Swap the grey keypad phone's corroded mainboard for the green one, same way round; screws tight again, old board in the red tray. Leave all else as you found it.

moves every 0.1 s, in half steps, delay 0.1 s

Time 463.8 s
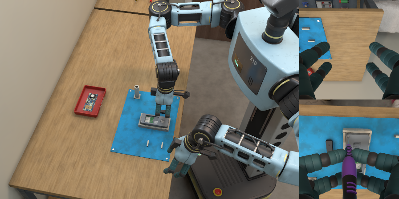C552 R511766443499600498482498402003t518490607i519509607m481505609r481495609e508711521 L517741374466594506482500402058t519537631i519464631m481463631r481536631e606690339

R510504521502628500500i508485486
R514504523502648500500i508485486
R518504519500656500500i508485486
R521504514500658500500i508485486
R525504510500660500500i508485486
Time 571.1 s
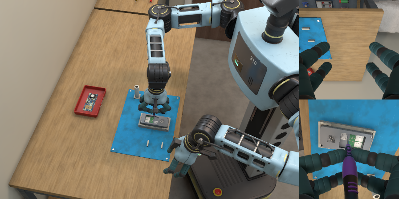C552 R503763442495600501402495480003t518490607i519509608m481505609r481495609e508711518 L517741374466594506482500402058t519537631i519464631m481463631r481536631e606690339

R533500509502362500500i506484485
R531498507500366500500i506484485
R527498508500380500500i506484484
R523500506500398500500i506484484
R519500506502424500500i506484484
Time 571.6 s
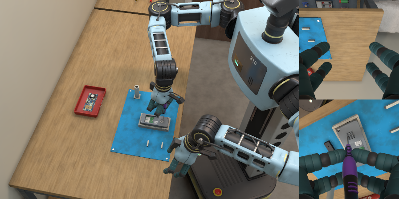C552 R509763443496600497457495410003t518490607i519509608m481505609r481495609e508711521 L517741374466594506482500402058t519537631i519464631m481463631r481536631e606690339

R512500505502450500500i506484484
R508498503500472498500i506484485
Ri506484485
Ri506484484
R502500502500498500500t500509493i506484484
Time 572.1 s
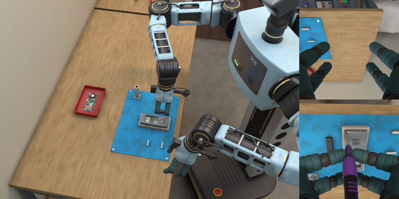C552 R511763443497600496485496401003t518490607i519509608m481505609r481495609e508710522 L517741374466594506482500402058t519537631i519464631m481463631r481536631e606690339

Ri506484484
Ri506484485
R502502502i506484485
R504506502i506484485
R504510502i506484485
R504510502i506484485
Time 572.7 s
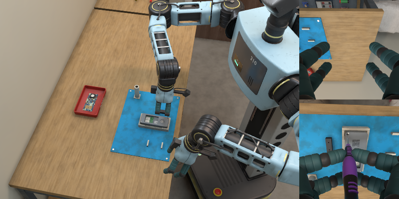C552 R511764443497600496486496401003t518490607i519509608m481505609r481495609e508711522 L517741374466594506482500402058t519537631i519464631m481463631r481536631e606690339

R502508502i506484485
Ri506484485
R502504502i506484485
Ri506484485
R502502502i506484485
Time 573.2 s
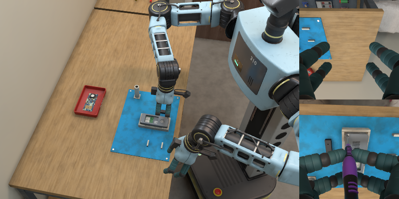C552 R511765443497600496486496401003t518490607i519509608m481505609r481495609e508712522 L517741374466594506482500402058t519537631i519464631m481463631r481536631e606690339

Ri506484485
R500502502i506484485
Ri506484485
R500502502i506484485
Ri506484485
R502500502i506484485
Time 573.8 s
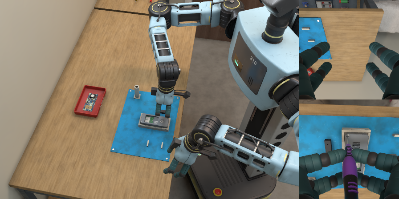C552 R511766443497600496486496401003t518490607i519509608m481505609r481495609e508712522 L517741374466594506482500402058t519537631i519464631m481463631r481536631e606690339

Ri506484485
Ri506484485
Ri506484485
Ri506484485
Ri506484485
R502500502i506484485
Ri506484485
R502502500i506484485
R502500500i506484485
R504500500i506484485
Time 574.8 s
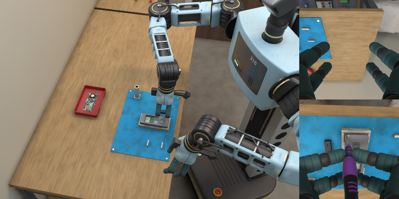C552 R511766443497600496486496401003t518490607i519509608m481505609r481495609e508712521 L517741374466594506482500402058t519537631i519464631m481463631r481536631e606690339

Ri506484485
R504498500i506484485
R504498500i506484485
Ri506484485
Ri506484485
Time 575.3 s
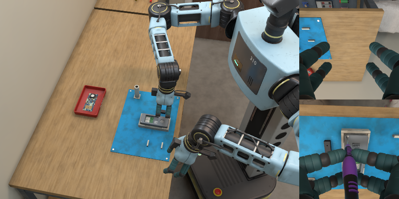C552 R512766443497600496486496401003t518490607i519509608m481505609r481495609e508712521 L517741374466594506482500402058t519537631i519464631m481463631r481536631e606690339

Ri506484485
Ri506484485
Ri506484485
Ri506484485
Ri506484485
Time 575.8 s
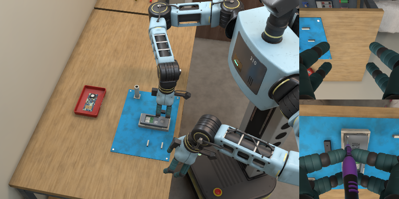C552 R512766443497600497486496401003t518490607i519509608m481505609r481495609e508712521 L517741374466594506482500402058t519537631i519464631m481463631r481536631e606690339

Ri506484485
Ri506484485
R502500504500516500500i506485485
R505500510500558500500i506485485
R507500515500600500500i506485485
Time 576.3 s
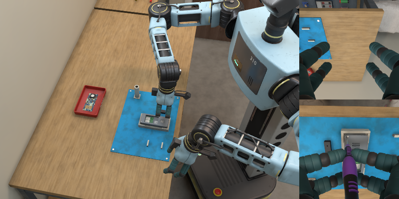C552 R512766443496600497477496403003t518490607i519509608m481505609r481495609e508712521 L517741374466594506482500402058t519537631i519464631m481463631r481536631e606690339

R512498519500628500500i506484485
R516498519498640500500i506484485
R520498516498644500500i506484485
R521500512498646500500i506484484
R523500508500644498500i506484484
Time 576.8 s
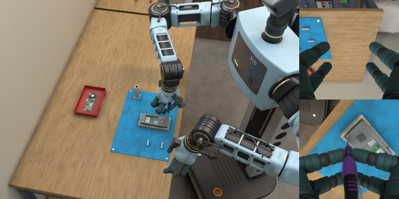C552 R514766446495600500408496461003t518490607i519509608m481505609r481495609e508714522 L517741374466594506482500402058t519537631i519464631m481463631r481536631e606690339

R524498504500644498500i506484484
R524498498500644500500i506484484
R524498494500644500500i506484484
R521500490500644500500i506484484
R519498488500644500500i506484484
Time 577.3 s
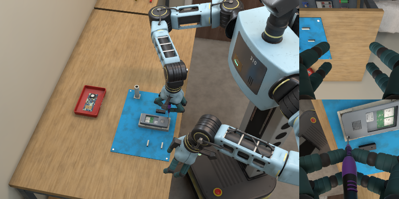C552 R519766446498600504417496556003t518490607i519509608m481505609r481495609e509716519 L517741374466594506482500402058t519537631i519464631m481463631r481536631e606690339

R517498484500644500500i506484484
R512498481500642502500i506484484
R508500479500642502500i506484484
R504500480498644502500i506484484
R500498480498644500500i506484484
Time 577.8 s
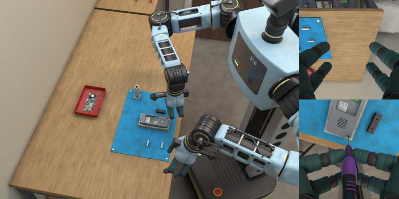C552 R521766442502600504502496600003t518490607i519509608m481505609r481495609e509719515 L517741374466594506482500402058t519537631i519464631m481463631r481536631e606690339

R494498480498644500500i506484484
R490498481500644500500i506484484
R486498483500644500500i506484484
R485500487500644500500i506484484
R481500492498642502500i506484484
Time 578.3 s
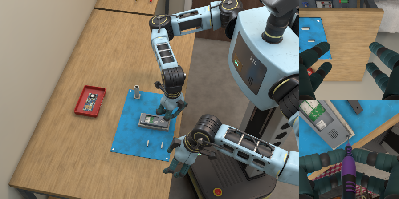C552 R519766438505600501586496552003t518490607i519509608m481505609r481495609e510722514 L517741374466594506482500402058t519537631i519464631m481463631r481536631e606690339

R480500496498642502500i506484485
R480498500500644500500i506484485
R480498506500644500500i506484485
R481498508500644500500i506485484
R483500514500644500500i506485484
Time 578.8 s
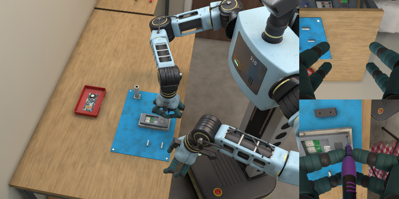C552 R514766438502600497590497456003t518490607i519509608m481505609r481495609e510724515 L517741374466594506482500402058t519537631i519464631m481463631r481536631e606690339

R487498513498626500500i506485485
R493498511498586500500i506485485
Ri506485485
R500500502500516500500i506485485
Ri506485485
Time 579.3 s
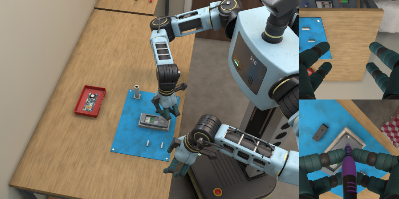C552 R512766440500600496551496414003t518490607i519509607m481505609r481495609e511726517 L517741374466594506482500402058t519537631i519464631m481463631r481536631e606690339

Ri506485485
Rt500510493i506485485
Ri506485485
Ri506485485
Ri506485485
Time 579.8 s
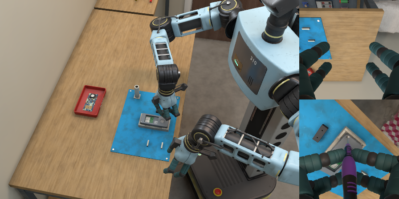C552 R512766440500600496551497414003t518490607i519509607m481505609r481495609e511726517 L517741374466594506482500402058t519537631i519464631m481463631r481536631e606690339

Ri506485485
Ri506485485
Ri506485485
Ri506485485
Ri506485485
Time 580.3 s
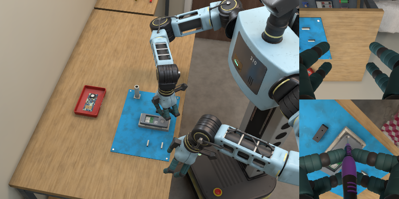C552 R512766440500600496551497414003t518490607i519509607m481505609r481495609e511726517 L517741374466594506482500402058t519537631i519464631m481463631r481536631e606690339

Ri506485485
R500498502i506485485
R500496504i506485485
R498494504i506485485
R500490502i506485485
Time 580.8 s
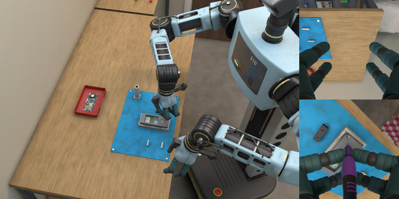C552 R512766440500600496551496414003t518490607i519509607m481505609r481495609e511726517 L517741374466594506482500402058t519537631i519464631m481463631r481536631e606690339

R500488502i506485485
R502484504500496500500i506485485
R507480507500478500500i506485485
R511472515500452500500i506485485
R516462523500420500500i506485485e490458519
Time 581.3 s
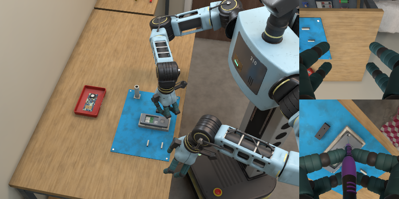C552 R513762441500600496559496420003t518490607i519509607m481505609r481495609e510724518 L517741374466594506482500402058t519537631i519464631m481463631r481536631e606690339

R521456534500394500500i506485485e489448529
R524458544500374500500i506485485
R525462554500362500500i506485485e496460545
R525470560500354498500i506485485e499456552
R526476566502352498500i506485485
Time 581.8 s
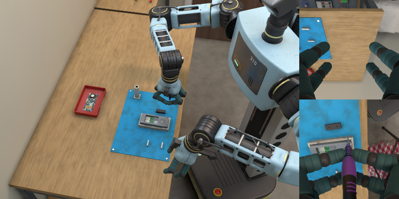C552 R517755449503600497599497490003t518490607i519509607m481505609r481495609e509715525 L517741374466594506482500402058t519537631i519464631m481463631r481536631e606690339

R526480568502350498500i506485485
R528482570502350500500i506485485
R526482570502350500500i506485485e511476551
R526482570502352500500i506485485e513472553 L503500508t500493500i500507500m500507500r500493500
R524482568502352498500i506485485e515474553 L503508530t500488500i500512500m500512500r500488500
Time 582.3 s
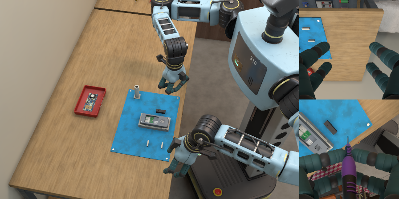C552 R522751462503600501559497581003t518490607i519509607m481505609r481495609e511710536 L517741374466594506482500402055t519536631i519465631m481464631r481536631e606689339

R520484568502352498500i506485485e517486557 L501518560t500488500i500512500m500512500r500488500
R514488565500352498500i506485485e519494553 L500532594500500498500t500495500i500504500m500505500r500495500e447484515
R507490560500352500500i506485486e521498550 L501540622500500496500t500491498i500512497m500513497r500487497e424476525
R503492554500352500500i506485486 L500546639t500495500i500505500m500505500r500495500e407466536
R500494548502352500500i506485486 L503550646500500496500t500489497i500515496m500515496r500485496
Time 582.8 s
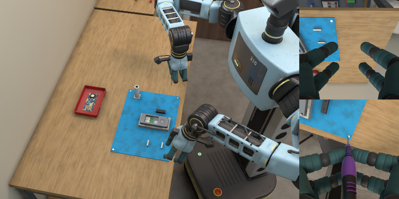C552 R524748475500600503461497592003t518490607i519509607m481505609r481495609e514708547 L517747392467594505482499402025t519521631i519479630m481480630r481520630e595686343

R498494546502352500500i506485485 L503550648t500500501i500499501m500499501r500501501
R496494543502350500500i506485485 L503550650502500496500
R494496543500350500500i506485486 L503550650t500504501e383488583
R492496543500352500500i506485486 L503552648e386494594
R490496545500352500500i506485486 L503550642502502498500
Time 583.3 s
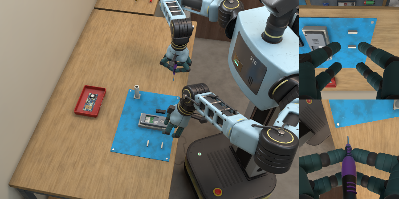C552 R523748483496600502401496514003t518490607i519509607m481505609r481495609e520709557 L516757421470595505482499402025t519521631i519479631m481479631r481520631e572682357

R490496543500352500500i506485486 L502544632502502498500
R490498543502354500500i506485486 L503534606
R491496539502358500500i506485486 L503524576
R493496535502374500500i506485486 L504514542502500500500
R494496527500396500500i506485486 L502506518
